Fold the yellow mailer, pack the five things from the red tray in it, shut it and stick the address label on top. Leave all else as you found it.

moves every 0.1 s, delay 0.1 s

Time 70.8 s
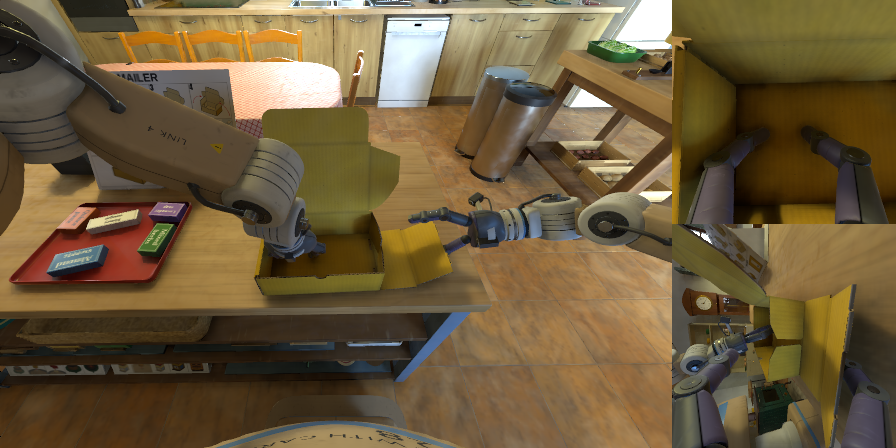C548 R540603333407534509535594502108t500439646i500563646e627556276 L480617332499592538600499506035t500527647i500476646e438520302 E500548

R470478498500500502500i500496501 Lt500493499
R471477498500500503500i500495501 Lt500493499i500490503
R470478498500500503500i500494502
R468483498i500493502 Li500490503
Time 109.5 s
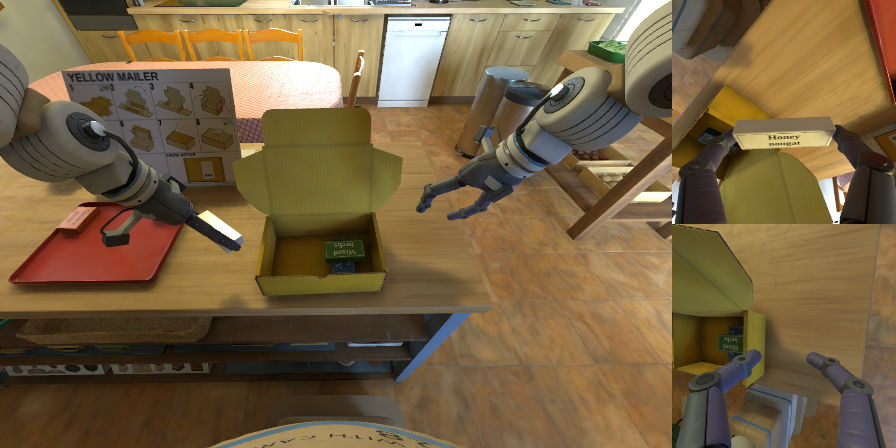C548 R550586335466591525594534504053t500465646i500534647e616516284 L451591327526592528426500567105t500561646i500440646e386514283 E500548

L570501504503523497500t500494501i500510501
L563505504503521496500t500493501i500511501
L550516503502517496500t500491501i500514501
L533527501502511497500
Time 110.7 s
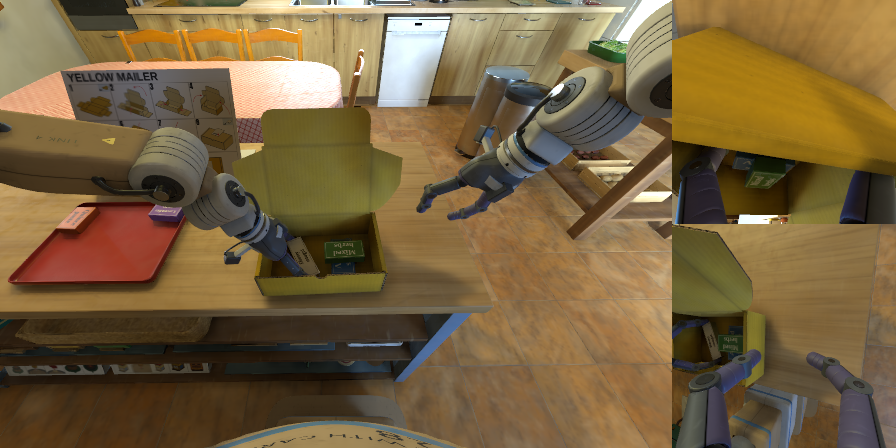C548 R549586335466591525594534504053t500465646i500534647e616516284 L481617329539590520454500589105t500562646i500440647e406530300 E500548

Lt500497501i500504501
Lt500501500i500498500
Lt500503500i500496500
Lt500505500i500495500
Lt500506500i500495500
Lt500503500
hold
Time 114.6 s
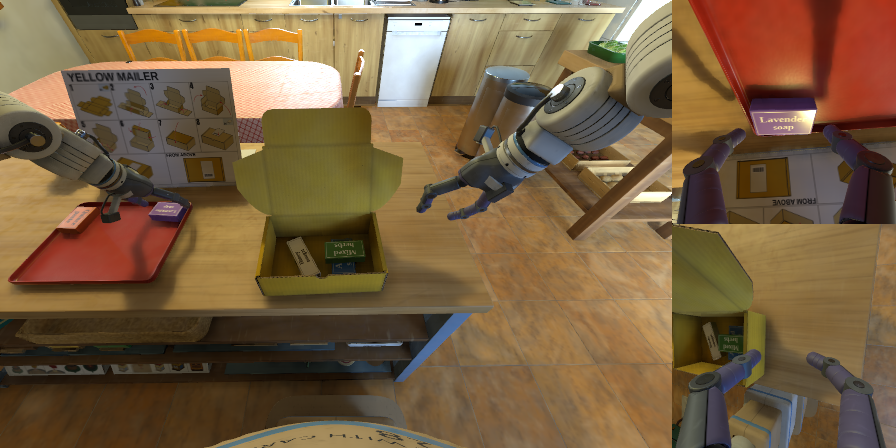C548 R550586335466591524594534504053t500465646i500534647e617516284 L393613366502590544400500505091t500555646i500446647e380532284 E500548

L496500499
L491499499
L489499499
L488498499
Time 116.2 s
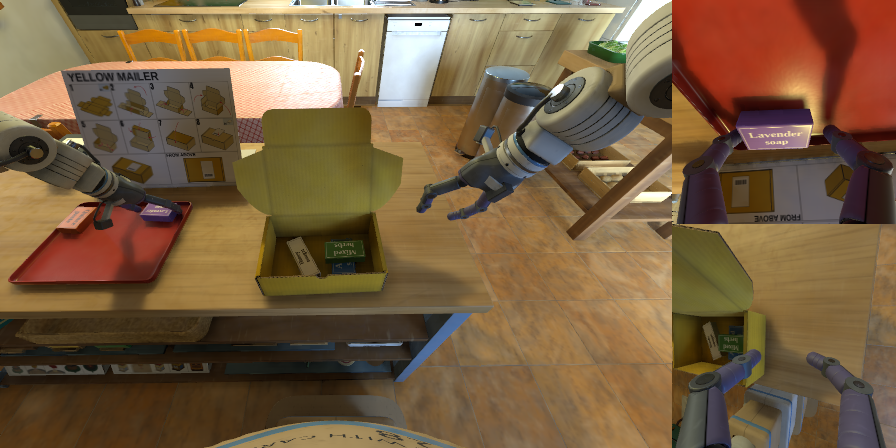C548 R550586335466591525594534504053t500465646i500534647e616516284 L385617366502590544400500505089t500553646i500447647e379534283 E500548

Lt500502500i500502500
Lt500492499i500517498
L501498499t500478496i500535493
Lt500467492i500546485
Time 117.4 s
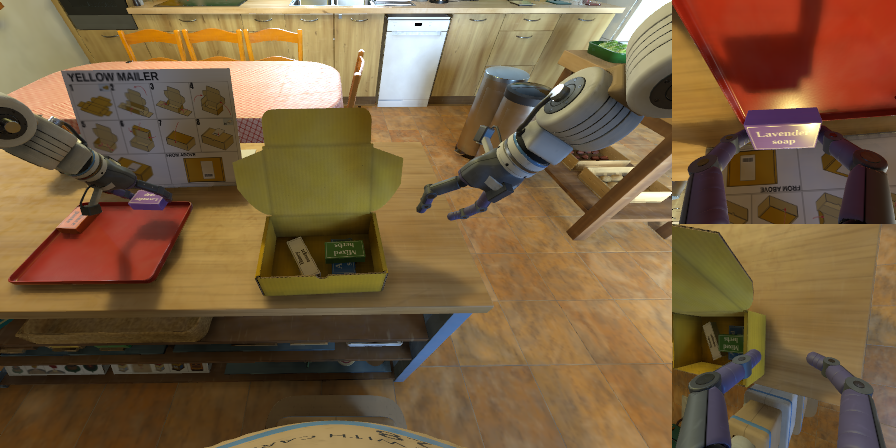C548 R550586335466591525594534504053t500465646i500534647e616516284 L387605366502590544400500505070t500543646i500457647e379528282 E500548

L501494499t500490499i500515498
Lt500488499i500517498
Li500518498
Li500516498
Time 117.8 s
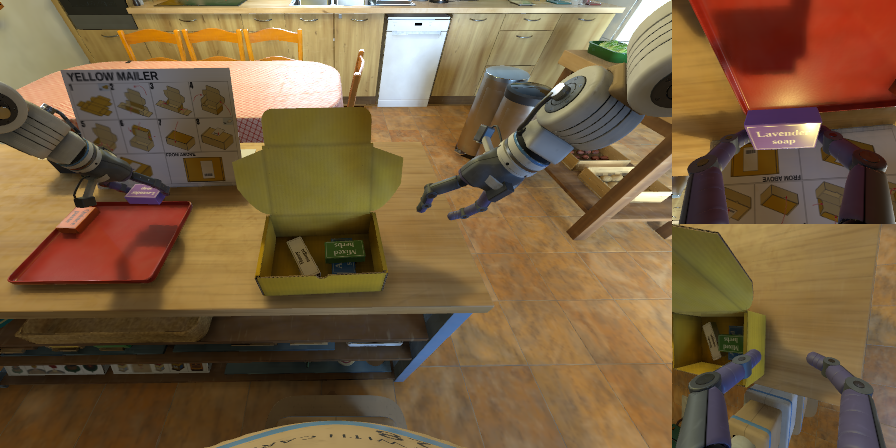C548 R550586335466591525594534504053t500465646i500534647e616516284 L387601366502590544400500505070t500543646i500457647e380526282 E500548

Lt500489499
hold
L512495489499506500500t500490499i500514499
L532491473498516501500
L548487461498524501500
L553486457497527501500
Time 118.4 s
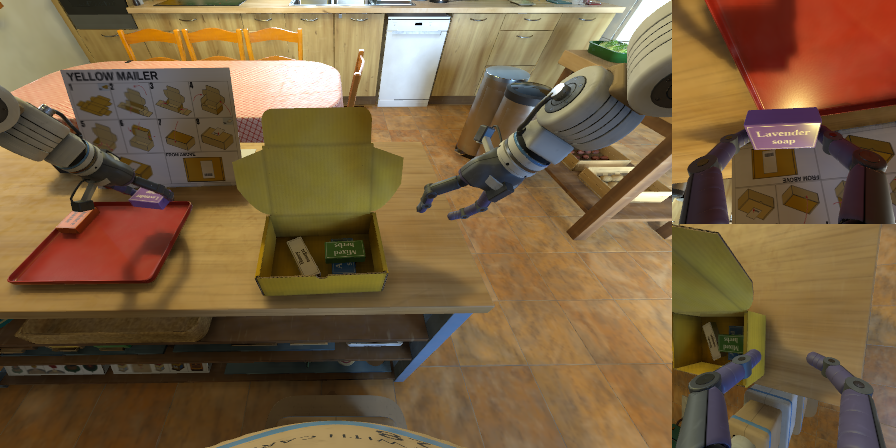C548 R550586334466591524594534504053t500465646i500534647e617516284 L398599357509591541403499524070t500543646i500457647e376524277 E500548

L554486456497527501500i500515499
L554487457496528501500e501487496
L554487457496528501500
L556486457496528501500
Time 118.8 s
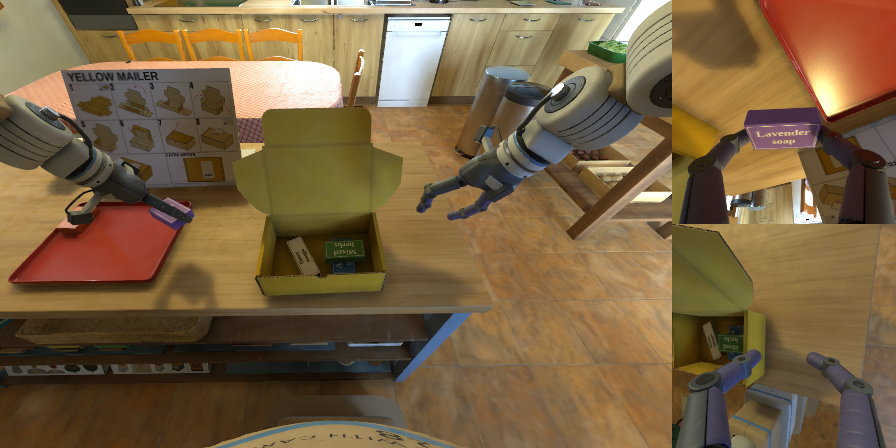C548 R550586335466591524594534504053t500465646i500534647e616516284 L420594340521593532419498559070t500543646i500457647e375520274 E500548

L556488462497528500500
L559490469497528499500
L562493481498528498500
L566495492500528497500t500489499i500516498e534492530
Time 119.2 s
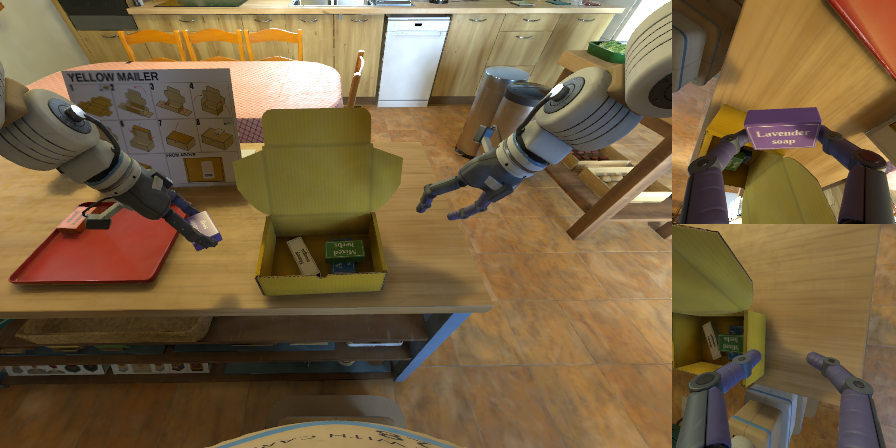C548 R550586335466591525594534504053t500465646i500534647e616516284 L444591328531593519448500585070t500543646i500457647e382516280 E500548

L567497501501527496500e539494531
L569498505502527495500e545498532
L563504506502525495500e544504529
L552512505502520496500t500490499i500515498
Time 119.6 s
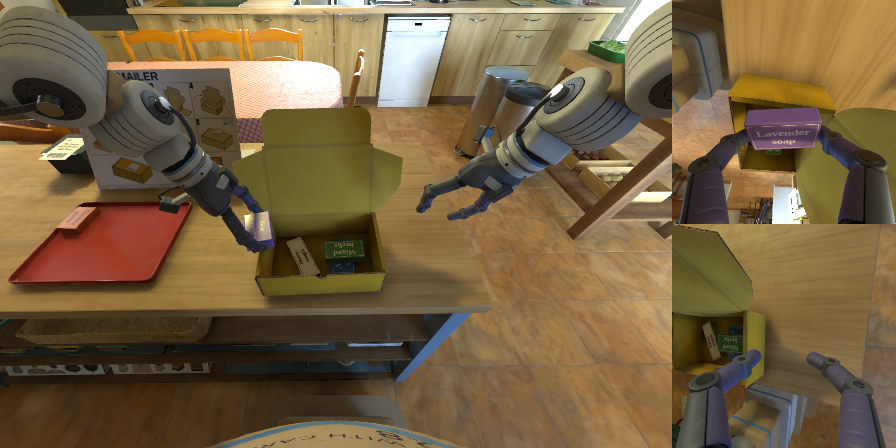C548 R549586335466591525594534504053t500465646i500534647e616516284 L471591329540591507483501598070t500543646i500457647e399514292 E500548

L535524503501514497500
L518535501501507497500
L505539500
L500535499501500499500
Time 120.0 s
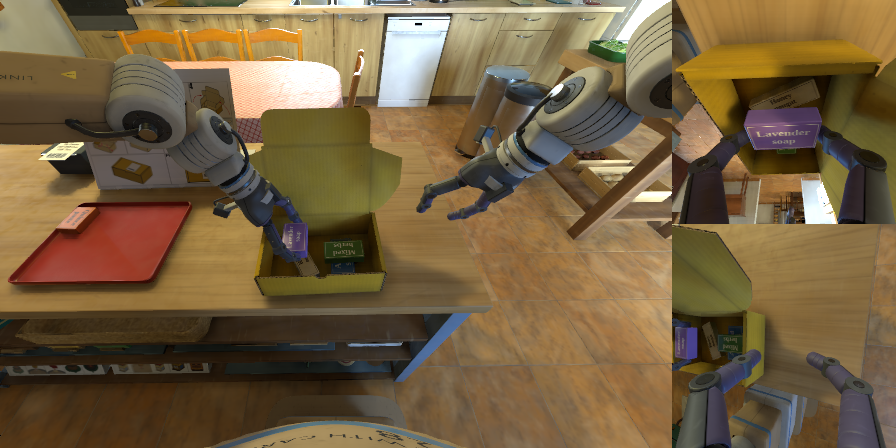C548 R549586335466591525594534504053t500465646i500534647e616516284 L481604330544590501496501600070t500543646i500457647e406523299 E500548

L499524499i500514499
L499513499
L499505499
hold
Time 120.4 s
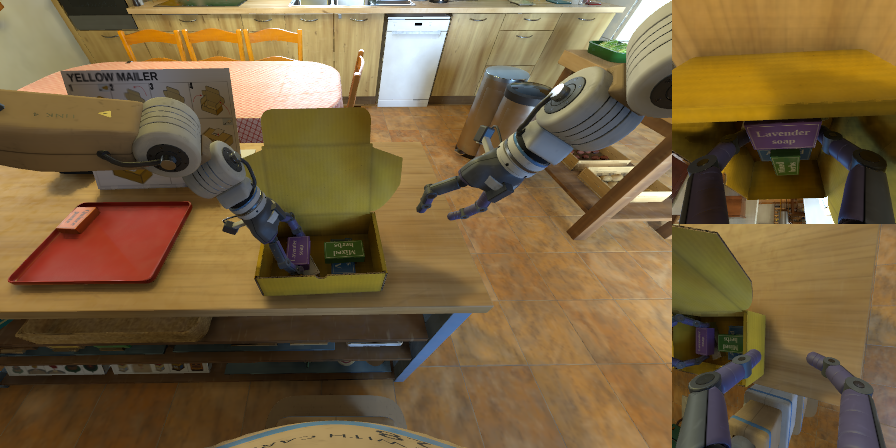C548 R549586335466591525594534504053t500465646i500534647e616516284 L481612330544590502496500600070t500543646i500457647e407527300 E500548

Lt500495500i500507500
Lt500501500i500501500
Lt500502500i500498500
Lt500504500i500496500
Lt500506500i500494500
hold
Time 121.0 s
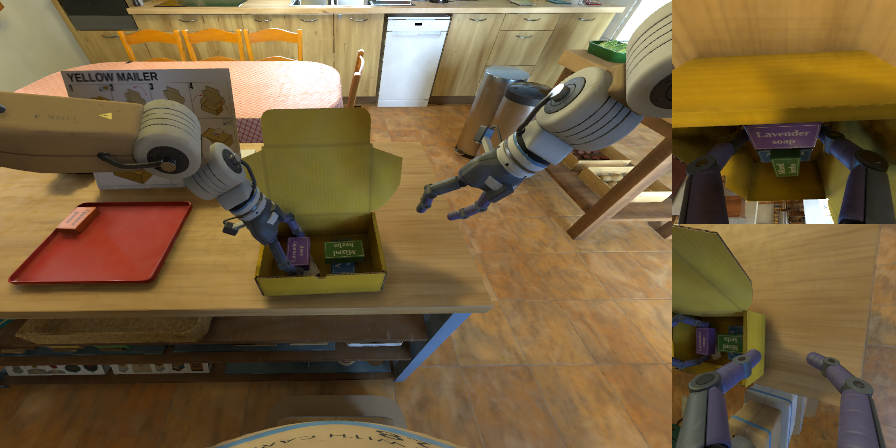C548 R549586335466591525594534504053t500465646i500534647e616516284 L481612330544590502496500600079t500548646i500452647e407528300 E500548

Li500498500
hold
L500487499
L500466499
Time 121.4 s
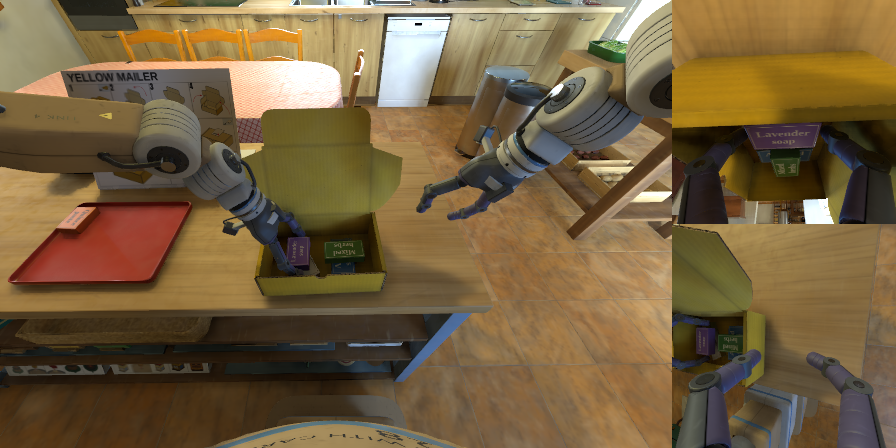C548 R549586335466591524594534504053t500465646i500534647e616516284 L481612330544590502495500600084t500551646i500450647e407527300 E500548

L496454498500499500500t500493500i500504500
L488454497500497501500e490472488
L475464495500493501500t500495500i500504500e481477484
L460477494500488502500t500499500i500505500
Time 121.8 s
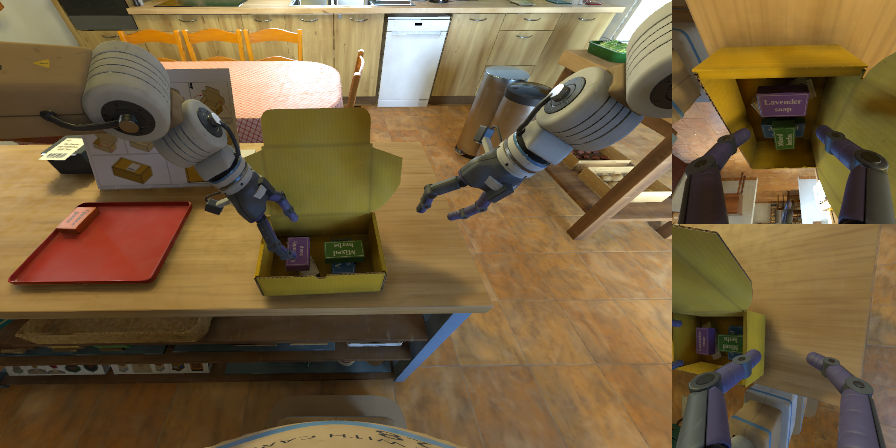C548 R549586335466591524594534504053t500465646i500534647e616516284 L476593329543590505490499600074t500545646i500454647e401516294 E500548

L446488493501485502500
L437495492501482502500t500504500i500501500
L435499494501481502500t500493499i500514498
L434501498501481501500t500497500i500502500e461508465
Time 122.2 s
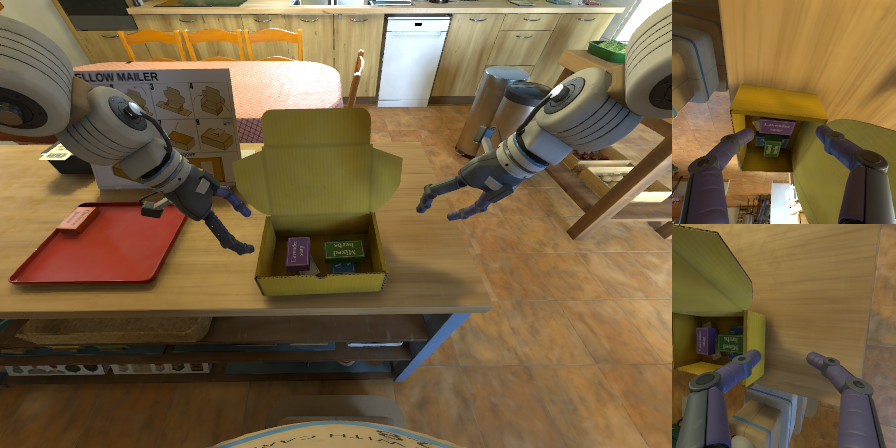C548 R550586335466591524594534504053t500465646i500534647e616516284 L452590327538591517466497594068t500545646i500460647e383516282 E500548

L435503504501481500500t500499500i500501500e466511466
L436505510502481499500t500501500i500495500e471515468
L436506515503481498500t500499500e475517470
L436507517504481498500t500499500
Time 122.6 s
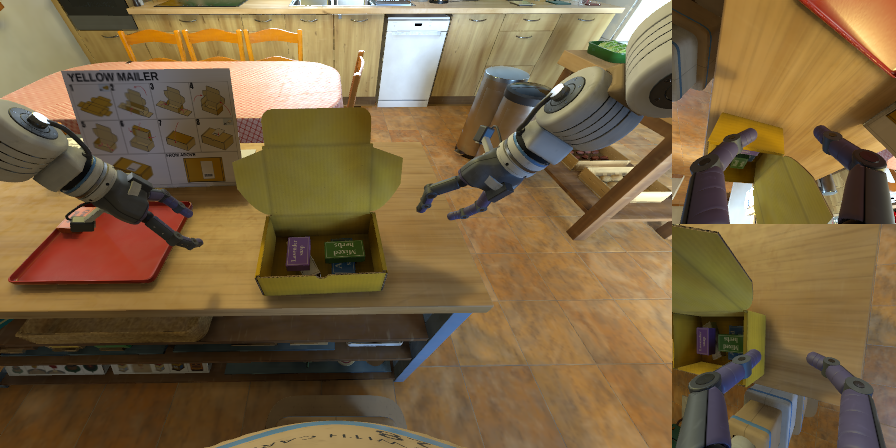C548 R550586335466591524594534504053t500465646i500534647e616516284 L429592331535590528445496583066t500543646i500460646e372520270 E500548

L437507518504481498500
L437507518504481498500
L437507518504480498500
L437506518504480498500
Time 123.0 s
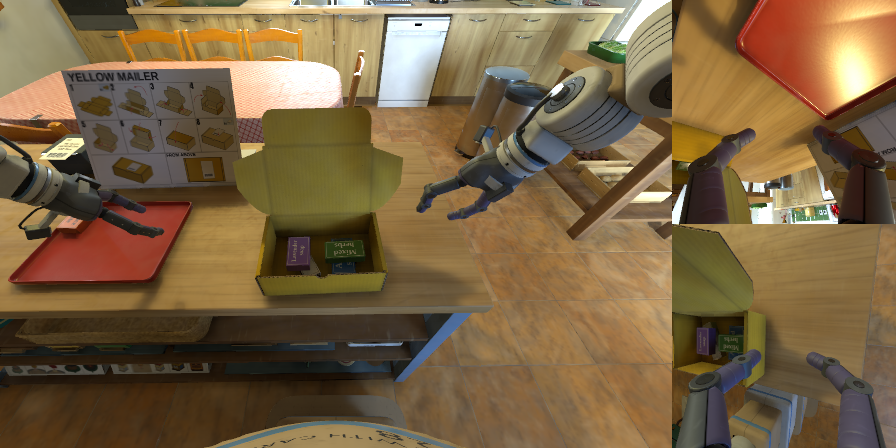C548 R550586335466591525594534504053t500465646i500534647e617516284 L399596340528586542422495562066t500542646i500459646e363529258 E500548

L438506519504481498500
L438506519505481497500
L438506519505480497500e500503501
L438505519505480498500
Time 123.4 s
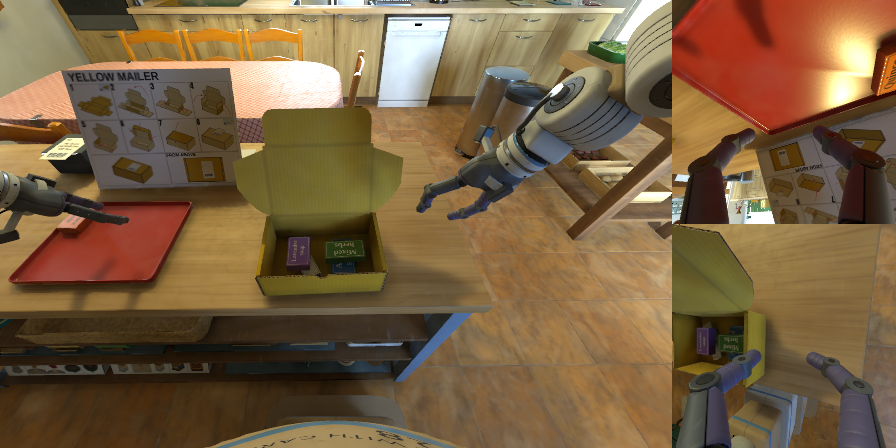C548 R550586335466591525594534504053t500465646i500534647e617516284 L372599348520582553408497539066t500542646i500459646e362533255 E500548

L438505520504480498500
L438506520504480498500
L447504517504483499500
L460502513504487499500
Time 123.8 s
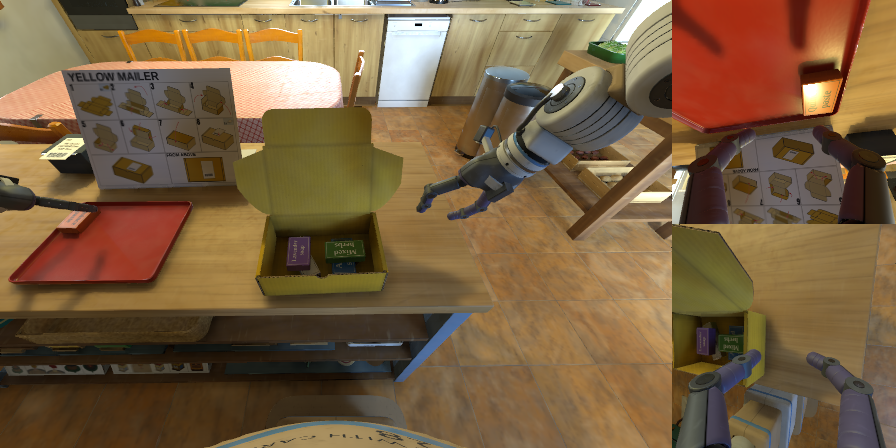C548 R550586335466591525594534504053t500465646i500534647e617516284 L347602356508579560401500513066t500542646i500459646e365534262 E500548

L475500509503491500500
L488499505502495500500
L497498502
hold
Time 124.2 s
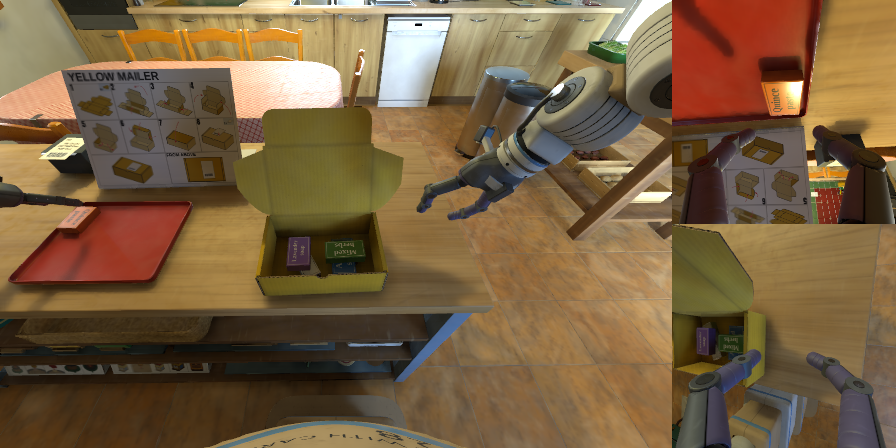C548 R550586335466591525594534504053t500465646i500534647e617516284 L339603358504578563400500505066t500542646i500459646e367536266 E500548

hold
hold
hold
L502510499
L503522500
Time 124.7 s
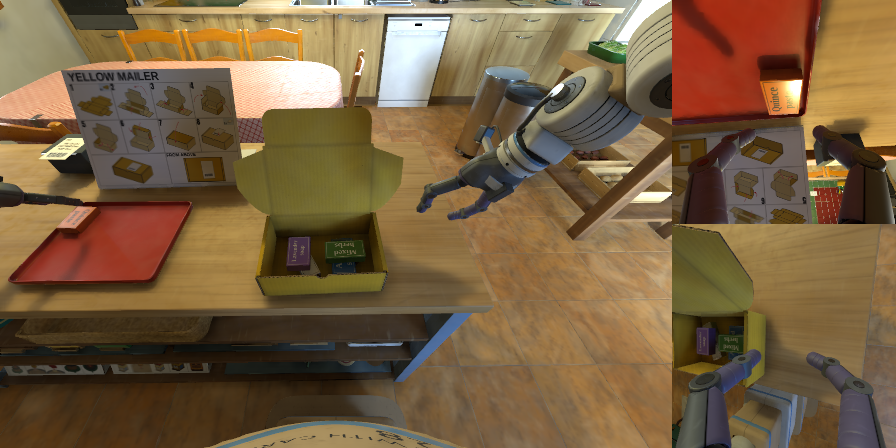C548 R550586335466591525594534504053t500465646i500534647e617516284 L339603359503577563400500505066t500542646i500459646e367537266 E500548

L503524500500499500500
L502519499
L501511498
L502505498
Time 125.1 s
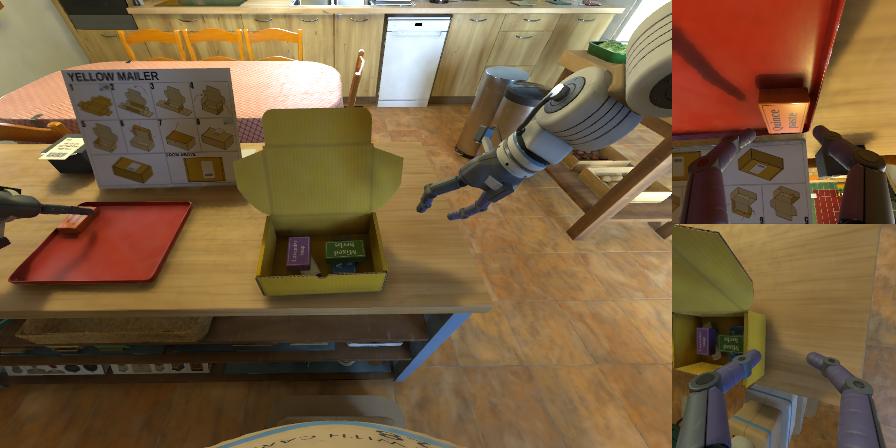C548 R550586335466591524594534504053t500465646i500534647e617516284 L340613359503578563400500504066t500542646i500459646e367541268 E500548

L507500499
L513498498
L515497498
L515498498
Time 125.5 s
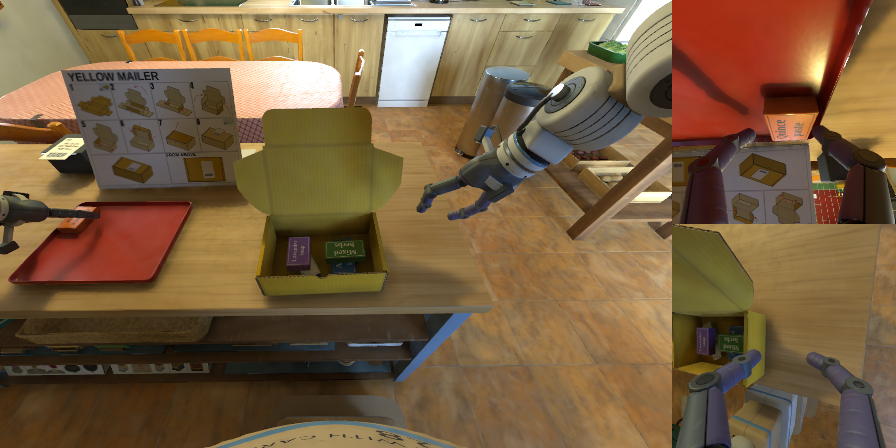C548 R550586335466591525594534504053t500465646i500534647e617516284 L343614359503578563400500504066t500542646i500459646e366541266 E500548

L510501498
L505503498
L502504499
L501503499
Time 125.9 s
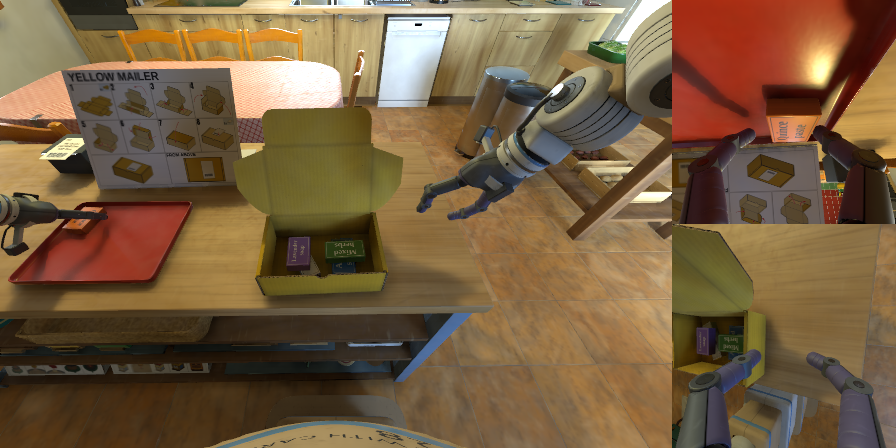C548 R550586335466591525594534504053t500465646i500534647e617516284 L346615358502578563400500504067t500542646i500459646e366541265 E500548

L501501499
hold
hold
Lt500494500i500506500
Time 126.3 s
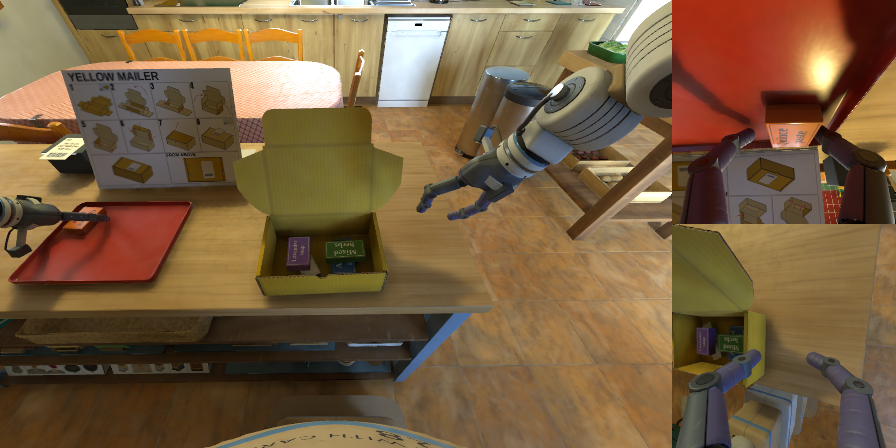C548 R550586335466591525594534504053t500465646i500534647e617516284 L346617359503578563400500504067t500542646i500459646e366542265 E500548

Lt500497500i500504500
Lt500487498i500520497
Lt500475494i500535490
Lt500466489i500545482
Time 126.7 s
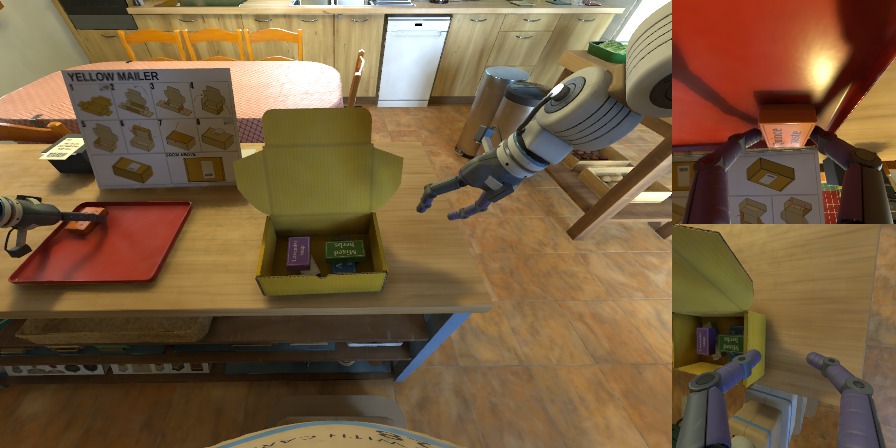C548 R550586335466591525594534504053t500465646i500534647e617516284 L346617359503578563400500504045t500532645i500471645e366542265 E500548

Lt500472491i500537485
L502496499t500474492i500534487
L503485499t500477493i500531489
L505472499t500479494i500529491
L505465499t500481495i500527492
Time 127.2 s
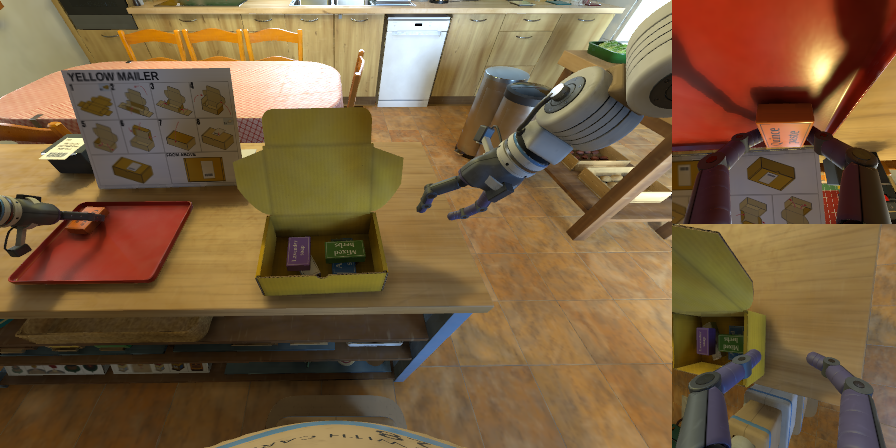C548 R550586335466591524594534504053t500465646i500534647e617516284 L346613359503578563400500504043t500531645i500471645e365540264 E500548

L505465499t500482495i500526492e499483498
L504475499t500483496i500524493
L503485499t500484496i500523493
L502494499t500485497i500522494
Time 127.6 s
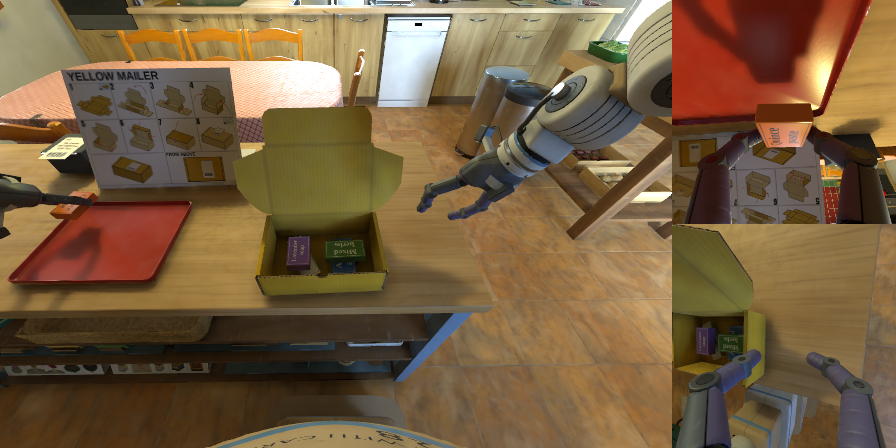C548 R550586335466591524594534504053t500465646i500534647e617516284 L348602359503577563400500504044t500531645i500470646e365535262 E500548

hold
Li500521494
Lt500486497i500520495
L505497497500502500500t500487497i500518495
L527494489499508501500t500488497i500517496
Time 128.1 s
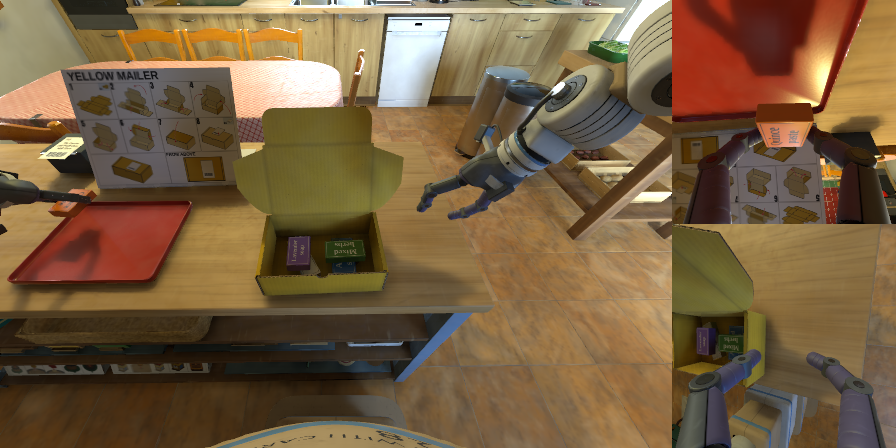C548 R550585335466591525594534504053t500465646i500534647e617516284 L348601359503578563400500504044t500531646i500470646e365534262 E500548

L550491481498514501500
L564490475497517501500t500489497
L566490475497518501500
L566490475497519501500
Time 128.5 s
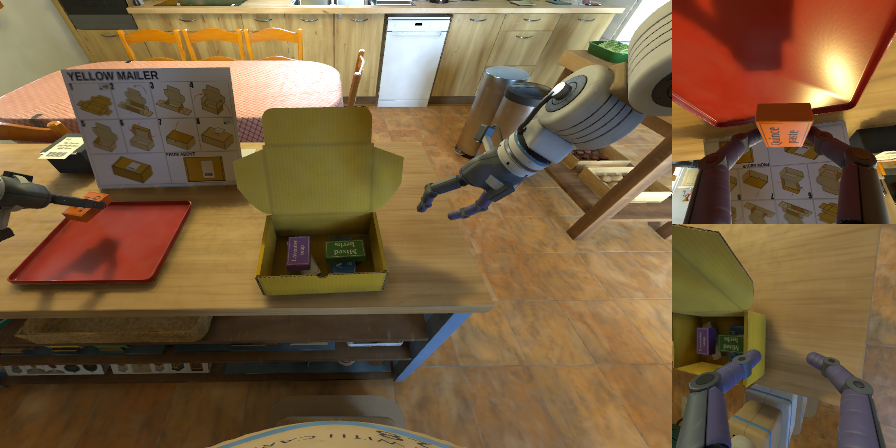C548 R550585335466591524594534504053t500465646i500534647e617516284 L368599351513580559403499523045t500531646i500470646e362534254 E500548

L565490476497519501500
L565490476497519500500e502492503
L565490476497519500500t500488497i500519495
L566490476497520500500
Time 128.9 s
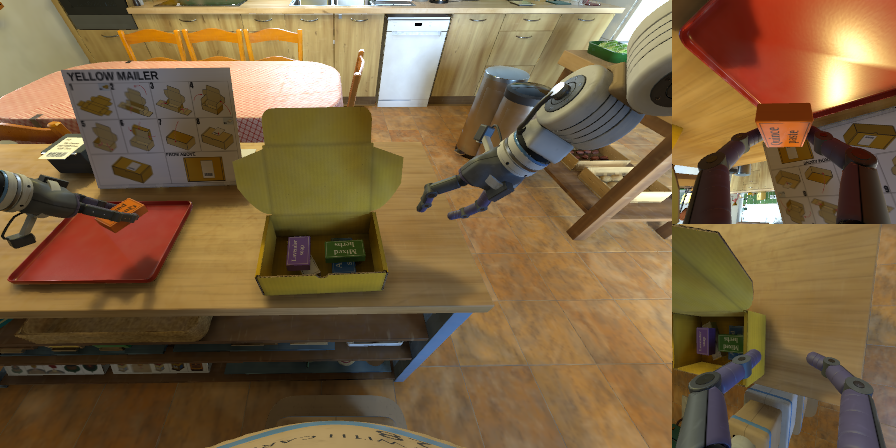C548 R550586335466591524594534504053t500465646i500534647e617516284 L395596342526582551412498547045t500531646i500470646e362532253 E500548

L565491476496519501500
L566491475496519501500
L566491476497519500500e513485525
L566492480498519500500e517484530
